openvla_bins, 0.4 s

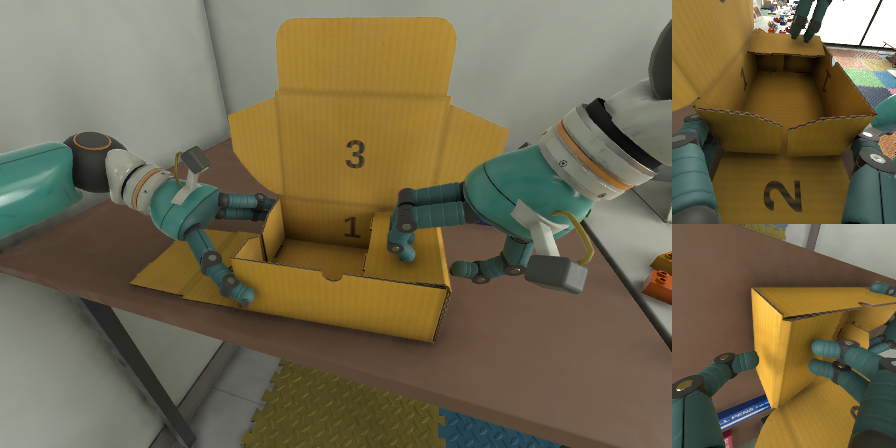R 99 39 305, -42 53 74, -89 -39 -23, 50, tips 0 -34 131, 12 34 130, -12 33 131. L -84 32 368, 89 45 8, -21 55 -81, 126, tips 0 77 143, 12 -76 144, -12 -75 144. Base. Head 13 34. Camera 1048, 0 -83 -56

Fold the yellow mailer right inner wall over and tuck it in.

125 140 135 121 160 103 104 128 128 128 128 127 129 128 128 128 128 128 128 128 128 128 248 128 138 127 128 121 127 128 119 127 128 128 128 128 128
